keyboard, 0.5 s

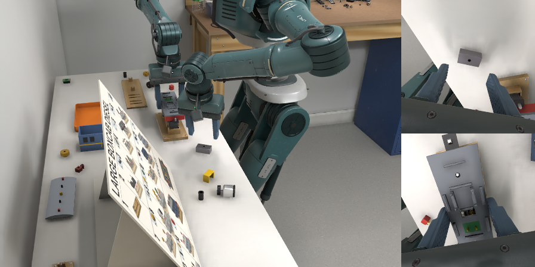R -88 556 1159, 0 100 0, -97 0 -23, 55. L 10 572 1016, 8 97 25, -95 0 30, 58. Base. Camera 1485, 0 49 87, 100 0 0

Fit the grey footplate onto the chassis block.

R> f20 x10
